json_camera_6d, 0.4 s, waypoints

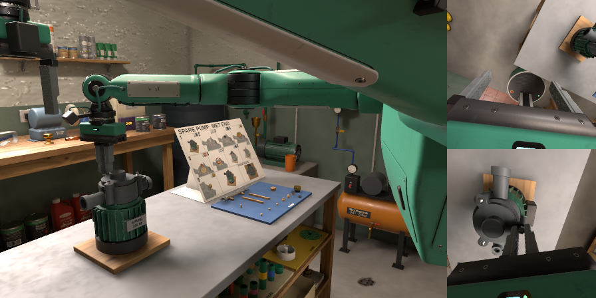R -313 51 846, 0 98 20, -95 -7 32, 12. L -293 -55 449, 1 98 21, 34 -20 92, 110. Base. Camera 1265, -1 -98 -21
{"right": {"position": [-0.313, 0.051, 0.846], "rotation": [-0.326, 0.193, -0.925, -0.945, -0.070, 0.319], "gripper": 0.012}, "left": {"position": [-0.293, -0.055, 0.449], "rotation": [-0.941, -0.064, 0.333, 0.339, -0.202, 0.919], "gripper": 0.110}, "base": [0.000, 0.000, 0.000]}

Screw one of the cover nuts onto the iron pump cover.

{"right": {"position": [-0.312, 0.051, 0.847], "rotation": [-0.872, 0.094, -0.480, -0.489, -0.182, 0.853], "gripper": 0.000}, "left": {"position": [-0.293, -0.055, 0.450], "rotation": [-0.941, -0.065, 0.332, 0.339, -0.201, 0.919], "gripper": 0.110}, "base": [0.000, 0.001, 0.001]}
